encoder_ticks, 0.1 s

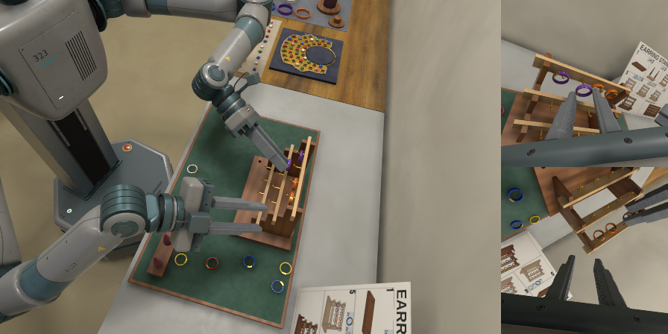R joints 60 40 -38 109 58 -63 64, 760 -150 226, 72 55 -42, -15 72 68, 35. L joints 91 27 -89 114 29 -77 126, 747 24 187, 88 -18 -45, 16 -77 62, 30. Torso joints 580. Base. Camera 826 -407 828, -19 50 -84, 89 45 7
2734,2498,1615,3287,2710,1335,2774,35,3082,2355,1033,3345,2373,1166,3486,30,580,0,0,2048

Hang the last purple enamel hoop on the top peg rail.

2734,2498,1615,3287,2710,1335,2774,35,3082,2355,1034,3340,2375,1171,3483,0,580,0,0,2048
